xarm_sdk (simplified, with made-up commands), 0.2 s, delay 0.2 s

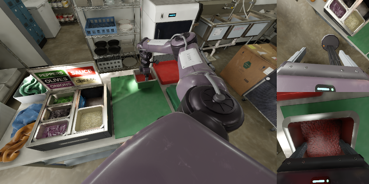R 504 -558 123, 0 0 -100, -82 57 0, 106. L 366 248 536, 0 0 -100, 0 -100 0, 110. Base. Head -47 52. Camera 109 -61 730, 42 -45 -79, -73 -68 0
right.set_servo_cartesian([503.7, -558.5, 123.3, -179.8, -0.1, -124.9])
right.set_gripper_position(820)
left.set_servo_cartesian([365.8, 248.4, 535.8, -179.9, 0.2, 0.0])
left.set_gripper_position(850)
base.move(0.0, 0.0, 0.0)
head.move(-46.9, 51.6)

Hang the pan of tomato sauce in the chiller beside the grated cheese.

right.set_servo_cartesian([501.2, -460.8, 164.7, -179.9, 0.2, -124.8])
right.set_gripper_position(850)
left.set_servo_cartesian([365.2, 251.2, 535.3, -180.0, 0.1, 0.0])
base.move(0.0, 0.1, 0.0)
